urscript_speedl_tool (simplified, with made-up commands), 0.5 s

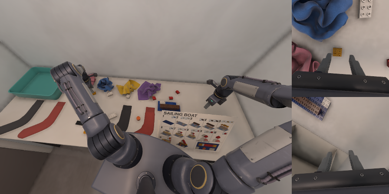R 416 606 331, 1 100 0, 84 0 55, 44. L -475 738 558, 0 100 0, 34 0 -94, 47. Base. Head 20 57. Camera 808, 0 84 54, 100 0 0

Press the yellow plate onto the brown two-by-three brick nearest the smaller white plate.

right: speedl(in_tool([0.000, 0.000, 0.000, 0.00, 0.00, 0.00]), a=5)
right: rq_move(154)
left: speedl(in_tool([-0.023, -0.017, 0.038, 0.00, -0.01, -0.03]), a=5)
left: rq_move(147)
set_base([0.000, 0.000, 0.000])
set_head([0.00, 0.00])
